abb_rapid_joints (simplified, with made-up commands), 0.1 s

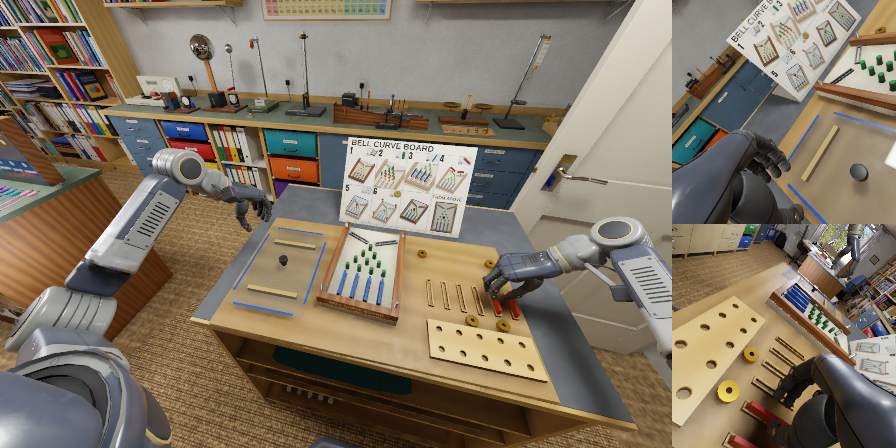R joints 53 71 -66 57 101 -97 -86, 519 -316 57, 0 5 -100, 1 100 5, 20, tips 15 29 124, 24 65 126, 6 65 125, -10 40 66, -21 39 60. L joints 62 72 -58 85 74 -82 -12, 551 332 151, 0 0 -100, -91 42 0, 39, tips 15 -20 124, 21 -74 125, 4 -74 125, -12 -74 122, -28 -76 109. Torso joints 554. Base. Camera 117 17 564, 74 16 -65, 21 -98 0
T_ROB_R: MoveAbsJ [53.1,70.6,-65.9,57.2,100.7,-97.3,-86.0], v10, fine, tool0;
T_ROB_R: g_MoveTo 20.5;
T_ROB_R: Set_thumb [15.0,29.1,124.2];
T_ROB_R: Set_index [24.0,64.5,125.6];
T_ROB_R: Set_middle [6.0,64.5,125.3];
T_ROB_R: Set_ring [-10.1,40.0,65.9];
T_ROB_R: Set_little [-21.2,39.4,59.8];
T_ROB_L: MoveAbsJ [61.6,72.2,-58.4,84.7,74.3,-81.6,-11.7], v10, fine, tool0;
T_ROB_L: g_MoveTo 39.3;
T_ROB_L: Set_thumb [15.3,-19.7,124.1];
T_ROB_L: Set_index [20.9,-73.8,125.1];
T_ROB_L: Set_middle [4.1,-74.2,125.0];
T_ROB_L: Set_ring [-12.4,-74.3,121.7];
T_ROB_L: Set_little [-27.5,-76.2,109.3];
Set_torso [553.9];
Set_base [0.0,0.0,0.0];

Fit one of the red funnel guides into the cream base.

T_ROB_R: MoveAbsJ [53.1,70.0,-66.2,57.2,100.0,-96.7,-86.5], v60, fine, tool0;
T_ROB_R: g_MoveTo 21.1;
T_ROB_R: Set_thumb [14.8,29.3,124.3];
T_ROB_R: Set_index [24.0,64.6,125.6];
T_ROB_R: Set_middle [6.3,64.9,125.2];
T_ROB_R: Set_ring [-10.2,39.9,65.9];
T_ROB_R: Set_little [-21.7,39.3,59.3];
T_ROB_L: g_MoveTo 39.5;
T_ROB_L: Set_thumb [14.8,-19.4,123.6];
T_ROB_L: Set_index [20.9,-74.0,125.1];
T_ROB_L: Set_middle [4.1,-74.0,125.4];
T_ROB_L: Set_ring [-12.4,-74.1,121.7];
T_ROB_L: Set_little [-27.5,-76.8,109.3];
Set_base [-0.1,-0.1,0.0];
